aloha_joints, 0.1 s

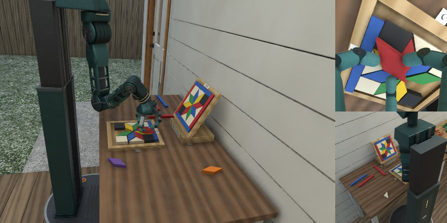R joints 45 -2 135 30 -103 145, 319 -162 876, 0 0 -100, -100 -9 0, 39, tips 0 -28 136, 24 14 136, -24 14 136. Torso joints 662. Base. Camera 236 -1141 1431, 17 89 -42, 99 -14 9
[0.787, -0.038, 2.359, 0.532, -1.790, 2.527, 0.26, 0.000, -0.028, 0.136, 0.024, 0.014, 0.136, -0.024, 0.014, 0.136, 0.662, 0.000, 0.000, 0.000]

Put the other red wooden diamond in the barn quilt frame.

[0.788, -0.040, 2.363, 0.532, -1.792, 2.524, 0.16, 0.000, -0.026, 0.135, 0.021, 0.011, 0.134, -0.022, 0.014, 0.136, 0.662, -0.001, 0.000, -0.002]
